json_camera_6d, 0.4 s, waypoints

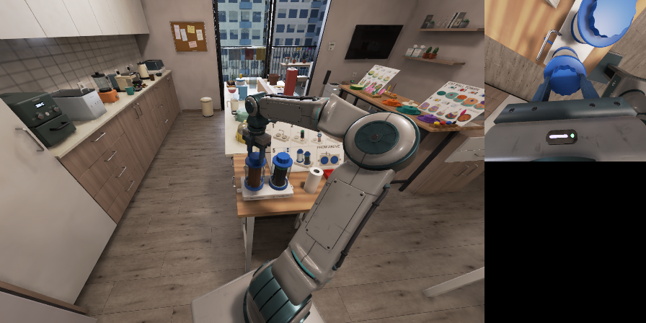R 56 -18 680, 2 77 64, 68 46 -57, 54. Base. Camera 622, 0 -78 -63
{"arm": {"position": [0.056, -0.018, 0.680], "rotation": [0.734, -0.443, 0.515, 0.679, 0.459, -0.573], "gripper": 0.054}, "base": [0.000, 0.000, 0.000]}

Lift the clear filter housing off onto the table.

{"arm": {"position": [0.056, -0.023, 0.678], "rotation": [-0.107, -0.635, 0.765, 0.994, -0.073, 0.078], "gripper": 0.044}, "base": [0.000, 0.000, 0.000]}
